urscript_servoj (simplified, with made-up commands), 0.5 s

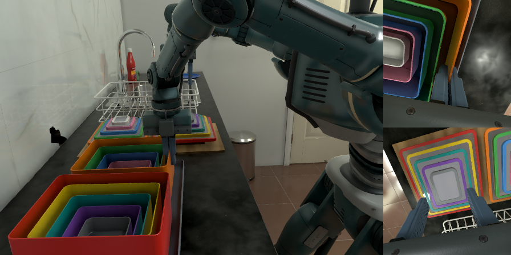R joints 111 70 -94 107 -79 103 -52, 410 -348 214, 1 0 -100, 100 0 1, 58. L joints 119 -2 -130 89 -52 57 -24, 435 -28 85, -1 0 -100, -100 3 1, 2. Torso joints 395. Base. Camera 390 679 415, -1 -94 -33, -100 3 -3
right: servoj([1.9338, 1.2210, -1.6395, 1.8751, -1.3766, 1.7896, -0.8994])
right: rq_move(121)
left: servoj([2.0806, -0.0321, -2.2611, 1.5469, -0.9118, 0.9874, -0.4167])
left: rq_move(251)
set_torso([0.395])
set_base([0.000, 0.000, 0.0000])

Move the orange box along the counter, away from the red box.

right: servoj([1.9334, 1.2227, -1.6397, 1.8772, -1.3772, 1.7886, -0.8991])
left: servoj([2.2502, 0.0278, -2.1394, 1.5169, -0.7959, 1.1942, -0.4339])
left: rq_move(255)
set_base([0.000, 0.000, 0.0001])
